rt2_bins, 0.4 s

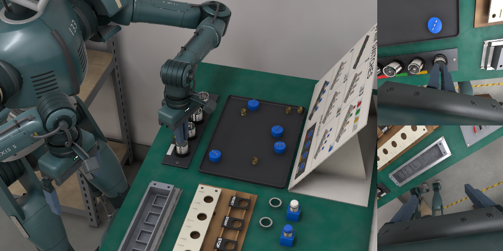R 379 -243 240, 0 0 -100, 0 -100 0, 110. L 362 137 63, 0 1 -100, -6 -100 -1, 7. Base. Camera 1076 -783 1195, -44 58 -68, 82 57 -4

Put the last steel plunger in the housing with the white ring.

0 128 128 128 128 128 128 0 128 128 122 128 128 128 238 128 128 128
